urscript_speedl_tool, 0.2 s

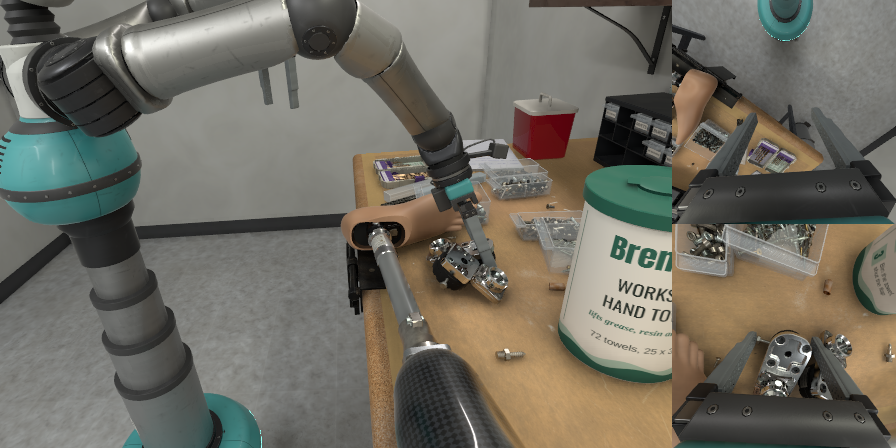R 223 385 608, 36 91 -19, -11 -17 -98, 80. L -131 162 906, 0 100 0, -70 0 72, 80. Camera 1311, -3 46 89, 100 8 0

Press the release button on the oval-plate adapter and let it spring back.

speedl(in_tool([0.000, 0.000, 0.000, 0.00, 0.00, 0.00]), a=5) # right
rq_move(0) # right
speedl(in_tool([0.000, 0.000, 0.000, 0.00, 0.00, 0.00]), a=5) # left
rq_move(0) # left
